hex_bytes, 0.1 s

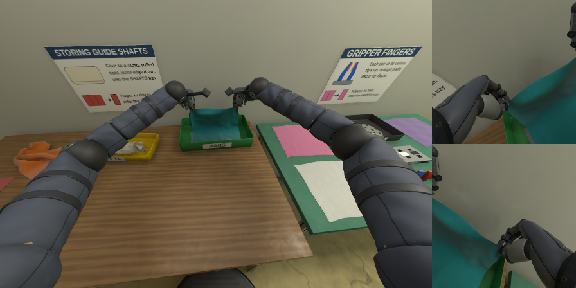R 102 365 649, -9 95 28, -16 -30 94, 0, tips 17 44 122, 21 57 126, 4 53 124, -13 51 122, -28 52 109. L -117 365 628, 4 95 30, 4 30 -95, 0, tips 16 -45 122, 21 -58 125, 4 -55 124, -13 -52 122, -28 -54 110. Base. Head 0 44. Camera 1370, 0 69 72, 100 0 0

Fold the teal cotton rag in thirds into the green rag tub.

7EC85488A8237FD7FCFF58008008008008008008008008008008008008008008007EE7A488D7E07F7801FFF800800800800800800800800800800800800800800800800800800800800
